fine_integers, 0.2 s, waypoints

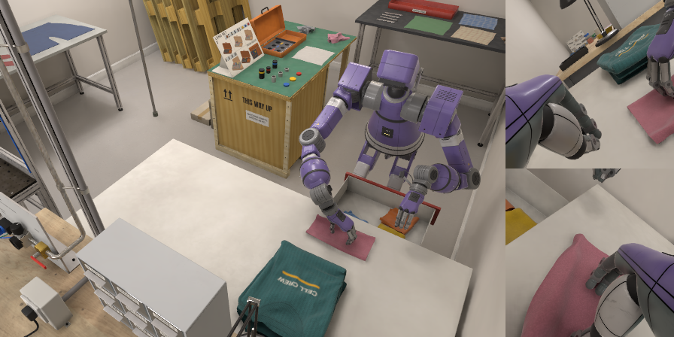R 568 28 816, -1 0 -100, -4 100 0, 58, tips 15 10 124, 21 83 125, 4 83 125, -13 84 122. L 468 212 903, 37 0 -93, -93 1 -37, 0, tips 15 -42 124, 21 -52 126, 4 -51 125, -13 -51 122. Base. Camera 1580 289 2067, -62 -42 -67, -55 83 -2
56804,2777,81645,573,-31354,-44,5763,1469,1047,12421,2107,8301,12521,364,8320,12529,-1265,8366,12163,46840,21240,90298,-20043,20217,-3911,0,1458,-4239,12405,2108,-5204,12609,382,-5117,12523,-1258,-5071,12169,0,0,0

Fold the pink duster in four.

56812,2730,81208,576,-31371,-32,5796,1476,1046,12420,2103,8292,12521,368,8312,12532,-1261,8377,12164,46837,21241,90293,-20044,20218,-3915,0,1551,-4589,12329,2076,-4896,12507,385,-5083,12509,-1259,-5064,12170,12,1,0
